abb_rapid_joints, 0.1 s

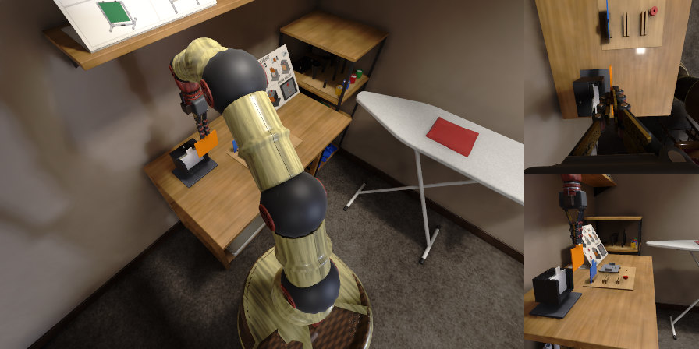R joints 10 27 22 70 0 62 -107, 706 -114 269, -1 0 -100, -99 -13 1, 3. Torso joints 245. Camera 34 143 945, 43 -37 -82, -65 -76 0
MoveAbsJ [9.6,27.3,21.5,69.7,-0.2,61.7,-107.2], vmax, fine, tool0;
g_MoveTo 2.9;
Set_torso [244.6];

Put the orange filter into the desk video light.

MoveAbsJ [5.8,29.6,20.0,66.6,-0.1,63.9,-103.1], vmax, fine, tool0;
g_MoveTo 0.0;
